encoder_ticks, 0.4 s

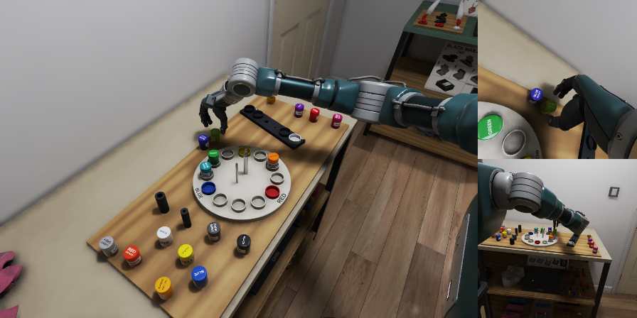R joints 56 38 -51 78 38 -69 38, 694 -225 71, 1 0 -100, 99 -12 1, 48, tips 15 15 124, 24 78 126, 6 78 126, -10 40 66, -22 40 59. Torso joints 691. Base. Camera 233 289 609, 42 -57 -71, -82 -58 -1
2686,2480,1465,2938,2485,1268,2480,48,15,15,124,24,78,126,6,78,126,-10,40,66,-22,40,59,691,0,0,2048

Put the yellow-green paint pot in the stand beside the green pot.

2681,2480,1444,2925,2482,1296,2491,29,15,26,125,24,66,126,6,68,126,-10,40,66,-22,40,59,691,0,0,2048
